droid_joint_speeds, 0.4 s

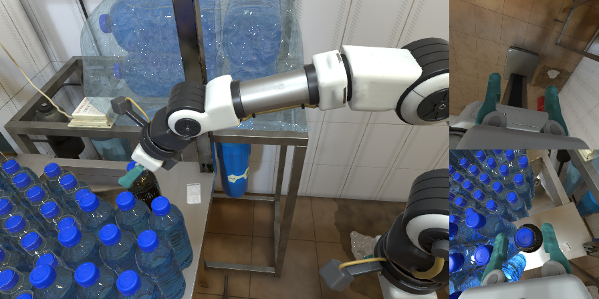R joints -8 54 -5 49 -5 36 14, 738 -139 208, 66 -6 -75, -8 -100 0, 55. L joints -24 0 2 126 0 54 27, 338 41 182, 0 0 -100, 0 -100 0, 72. Torso joints 671. Camera 509 207 611, 12 -70 -70, -99 -11 -5

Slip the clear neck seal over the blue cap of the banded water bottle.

[-0.02, -0.25, 0.00, 0.12, 0.00, 0.12, -0.01, 0.23, 0.00, 0.00, 0.00, 0.00, 0.00, 0.00, 0.00, 0.00, 0.000]
